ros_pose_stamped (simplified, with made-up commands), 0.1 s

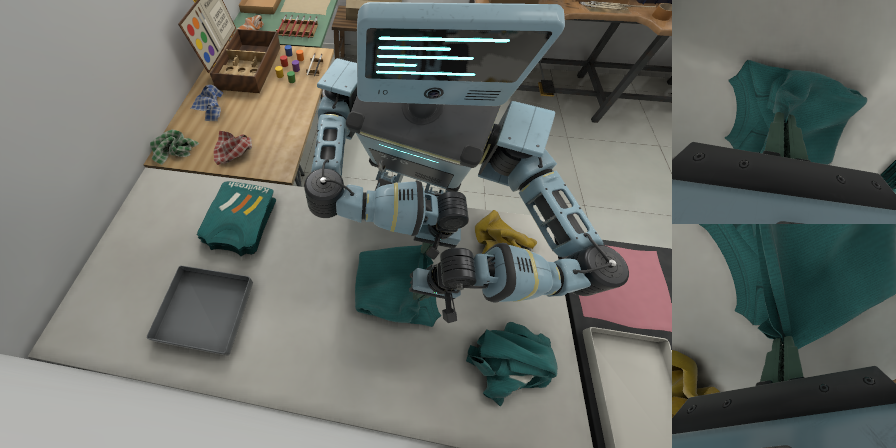R 317 135 879, 3 -9 -100, 24 -97 9, 4. L 462 158 881, 5 -22 -97, 28 -93 22, 3. Base. Camera 806 107 1741, -45 -25 -86, -43 90 -3
right_pose: {position: {x: 0.3174, y: 0.1345, z: 0.8788}, orientation: {x: 0.991, y: 0.122, z: 0.008, w: 0.046}}
right_gripper: {position: 0.0035}
left_pose: {position: {x: 0.4616, y: 0.1581, z: 0.8811}, orientation: {x: 0.983, y: 0.145, z: 0.011, w: 0.112}}
left_gripper: {position: 0.0035}
base: {forward: 0.0000, left: 0.0000, turn_left: 0.000}

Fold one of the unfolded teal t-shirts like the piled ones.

right_pose: {position: {x: 0.3199, y: 0.1388, z: 0.8708}, orientation: {x: 0.991, y: 0.122, z: 0.008, w: 0.046}}
right_gripper: {position: 0.0022}
left_pose: {position: {x: 0.4655, y: 0.1669, z: 0.8670}, orientation: {x: 0.982, y: 0.131, z: 0.016, w: 0.137}}
left_gripper: {position: 0.0001}
base: {forward: 0.0000, left: -0.0002, turn_left: 0.000}
